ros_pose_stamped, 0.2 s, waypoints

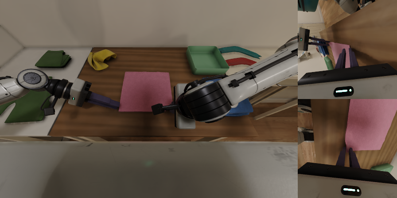R 335 -105 26, 40 -1 -92, 92 0 40, 14. L 348 150 28, -1 -79 -62, 1 62 -79, 14. Base. Head 0 58. Camera 139 0 422, 53 0 -85, 0 -100 0
right_pose: {position: {x: 0.3352, y: -0.1053, z: 0.0263}, orientation: {x: 0.694, y: 0.690, z: 0.144, w: 0.147}}
right_gripper: {position: 0.0143}
left_pose: {position: {x: 0.3484, y: 0.1495, z: 0.0282}, orientation: {x: -0.004, y: -0.899, z: 0.438, w: 0.002}}
left_gripper: {position: 0.0140}
base: {forward: 0.0000, left: 0.0000, turn_left: 0.000}
head: {pan: 0.002, tilt: 1.018}

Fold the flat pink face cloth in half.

right_pose: {position: {x: 0.3267, y: -0.1053, z: 0.0284}, orientation: {x: 0.696, y: 0.693, z: 0.131, w: 0.134}}
left_pose: {position: {x: 0.3473, y: 0.1575, z: 0.0303}, orientation: {x: -0.005, y: -0.899, z: 0.438, w: 0.002}}
